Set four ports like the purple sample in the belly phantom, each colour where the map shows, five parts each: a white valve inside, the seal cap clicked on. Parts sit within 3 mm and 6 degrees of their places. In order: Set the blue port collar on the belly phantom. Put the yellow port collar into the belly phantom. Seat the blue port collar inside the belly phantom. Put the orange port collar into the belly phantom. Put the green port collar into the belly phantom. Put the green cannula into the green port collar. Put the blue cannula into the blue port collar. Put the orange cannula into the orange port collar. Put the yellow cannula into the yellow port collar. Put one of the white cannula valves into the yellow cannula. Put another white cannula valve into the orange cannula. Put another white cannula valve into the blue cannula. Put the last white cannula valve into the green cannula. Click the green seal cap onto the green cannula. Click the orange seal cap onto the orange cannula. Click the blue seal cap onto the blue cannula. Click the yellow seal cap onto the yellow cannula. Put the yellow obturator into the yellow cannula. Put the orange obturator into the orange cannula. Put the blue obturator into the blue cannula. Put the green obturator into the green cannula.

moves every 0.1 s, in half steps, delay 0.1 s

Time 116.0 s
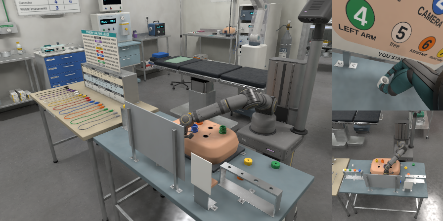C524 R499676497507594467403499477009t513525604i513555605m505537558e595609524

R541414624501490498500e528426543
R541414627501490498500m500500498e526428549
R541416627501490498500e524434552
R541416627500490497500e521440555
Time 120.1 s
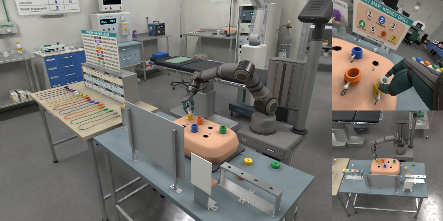C524 R527650580516594470411500454010t513524604i513555605m506538553e596585557

R500512500
hold
R498500499
hold
hold
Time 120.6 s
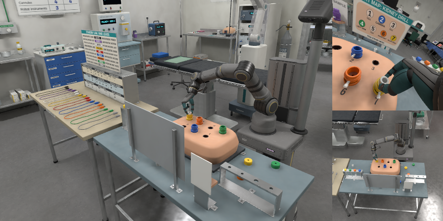C524 R527650580516594470411500454010t513524604i513555605m506538553e596585557

hold
R501500498
hold
Rt500505499i501495499
R500498500t501500500i500499500
Rt500499500i500501500
R498498499t500498500i500502500
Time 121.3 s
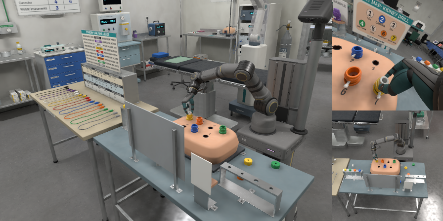C524 R528650580516594470411500454011t513523604i513555605m506538553e596585557

R498496499t500498500i500502500
R498490499t500497500i500503500
R500478500t500492500i500508500m500499504
R500466500m500498506
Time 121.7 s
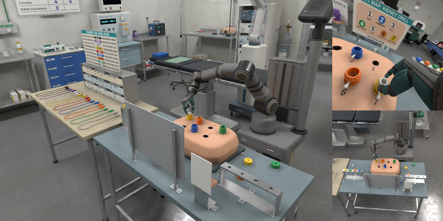C524 R527650580516594470411500454015t513520604i513559605m506538553e596585557

R500456500m500498506
R500450500m500500505
R500458500m500500504
R498470499
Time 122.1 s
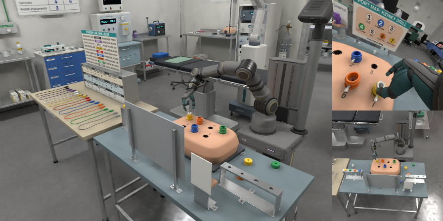C524 R527643580516594470411500454024t513514604i513565605m506536560e598583557

hold
hold
hold
hold
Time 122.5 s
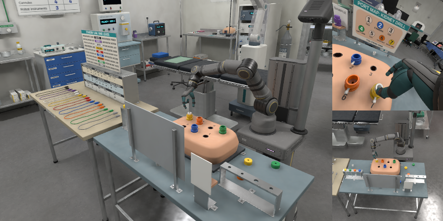C524 R527640580516594470411500454024t513514604i513565605m505536562e599582558

hold
B500495500
B501486500
R499502502 B502475500
B503465500
B504456500
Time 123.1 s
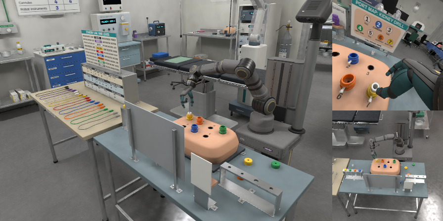C524 R524640583516594470411500454024t513514604i513565605m505536562e596582561

B505448500
B505441500
B505435500
B506431499
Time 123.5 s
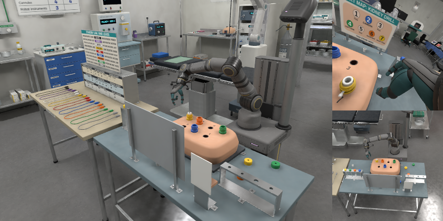C524 R509641596516594470411500454024t513514604i513565605m505536562e581582575

B507428499
B507427500
B506427500
B506429500
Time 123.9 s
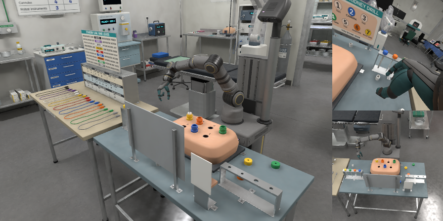C524 R488641616516594470411500454024t513514604i513565605m505536562e560582594

B506433500
B505438500
B504444500
R501498498 B504452500
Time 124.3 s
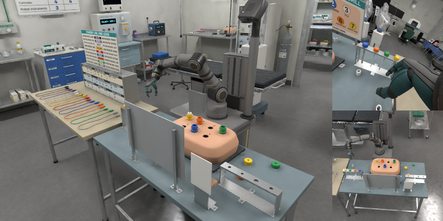C524 R467641635516594470411500454024t513514604i513565605m505536562e539582613

B504461500
B503470500
B502480500
hold
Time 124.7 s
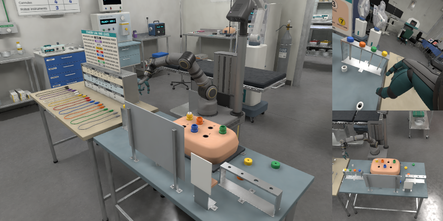C524 R455641647516594470411500454024t513514604i513565605m505536562e527582625

hold
hold
hold
hold
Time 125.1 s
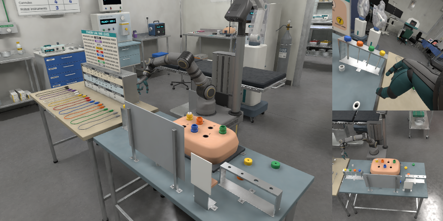C524 R453640648516594470411500454024t513514604i513565605m505536562e525582626

R501498498
R505502496502496501500
R512520494506490505500
R522546491512480507500
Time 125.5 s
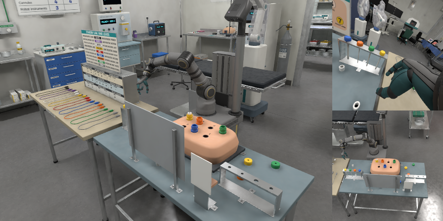C524 R453640648516594470411500453024t513514604i513565605m505536562e525582626

R528568489517470510500
R532580486519464511500
R533584485521460515500
R533586485520460517500e499504487
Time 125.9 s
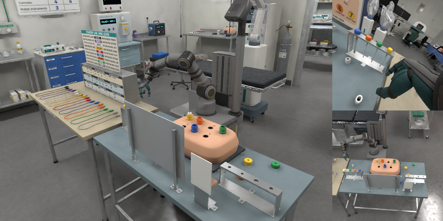C524 R457649646515597479418500443024t513514604i513565605m505536562e527582625

R533588485520460520500
R533588485519460519500
R532588486517460520500
R530584490514464518500
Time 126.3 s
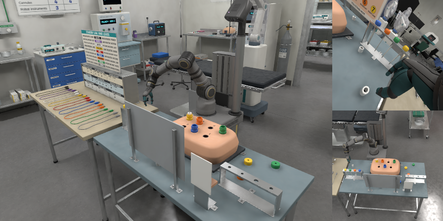C524 R462662645509599492432500427024t513514604i513565605m505536562e526582623

R520574493511472515500
R514562495
R505546496
R501534498502496501500
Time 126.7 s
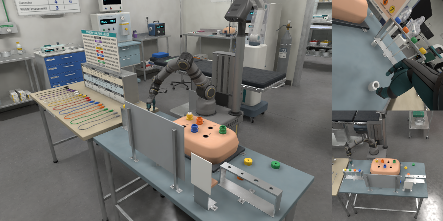C524 R465674643501600499445500416024t513514604i513565605m505536562e524584623

R500522500
R500514500
hold
hold
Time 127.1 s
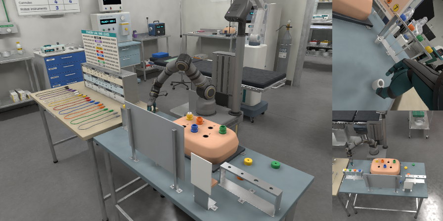C524 R466679643500600500447500415024t513514604i513565605m505536562e522585623

hold
hold
hold
R499512502t499505500i500496500
R498522503
